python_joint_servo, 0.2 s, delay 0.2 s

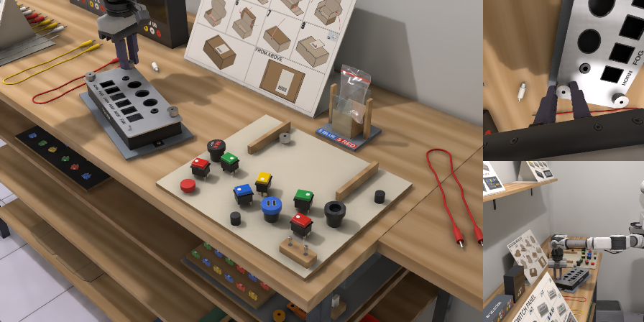R joints -69 102 98 90 78 83 -115, 746 237 70, -1 1 -100, -99 -12 0, 21. Torso joints 632. Base. Camera -36 -823 736, 59 54 -60, 66 -75 -4
arm.servo_j([-1.210, 1.787, 1.711, 1.566, 1.357, 1.443, -2.015])
arm.gripper.move(0.021)
torso.move(0.632)
base.move(0.000, 0.000, 0.000)

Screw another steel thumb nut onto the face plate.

arm.servo_j([-1.213, 1.743, 1.671, 1.566, 1.405, 1.484, -1.012])
arm.gripper.move(0.000)
